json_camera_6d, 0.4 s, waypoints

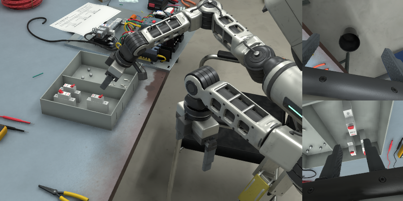R -155 -64 1560, -52 56 65, -30 59 -75, 38. L 104 122 1114, -4 78 63, 48 56 -67, 110. Camera 1825, 4 -78 -63
{"right": {"position": [-0.155, -0.064, 1.560], "rotation": [0.800, 0.584, 0.135, -0.303, 0.589, -0.749], "gripper": 0.038}, "left": {"position": [0.104, 0.122, 1.114], "rotation": [0.874, -0.279, 0.398, 0.485, 0.562, -0.670], "gripper": 0.110}}

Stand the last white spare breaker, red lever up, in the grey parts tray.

{"right": {"position": [-0.137, -0.088, 1.535], "rotation": [0.860, 0.508, 0.051, -0.302, 0.587, -0.751], "gripper": 0.075}, "left": {"position": [0.104, 0.122, 1.114], "rotation": [0.874, -0.279, 0.398, 0.484, 0.563, -0.670], "gripper": 0.110}}
